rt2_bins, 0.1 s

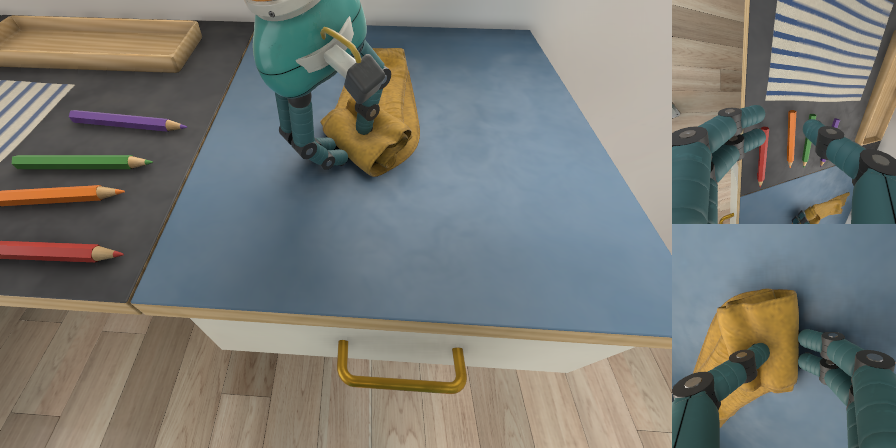R 437 -114 803, 11 -32 -94, -29 89 -34, 24, tips 0 -21 146, 12 20 146, -12 20 146. L 400 310 906, 45 -12 -88, 85 -23 47, 32, tips 0 25 145, 12 -24 146, -12 -24 146. Base. Head -17 54. Camera 178 -22 1021, 56 -17 -81, -30 -96 0

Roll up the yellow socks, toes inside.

0 128 127 127 128 128 128 224 128 129 128 128 127 128 128 127 128 128 128 128 128 128 128 190 128 128 128 128 128 128 128 128 128 128 128 128 128 128
